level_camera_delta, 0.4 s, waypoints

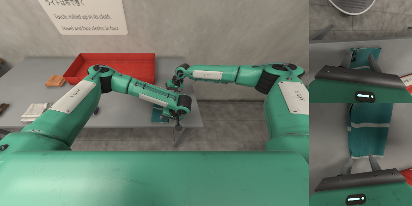R 106 583 475, -28 96 -8, -95 -29 -10, 51. L 70 585 286, -28 95 12, -95 -30 13, 51. Base. Head 0 55. Camera 627, 0 82 57, 100 0 0

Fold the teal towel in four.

R475471504497520490493 L487471503500500500493 B500500500 E503499
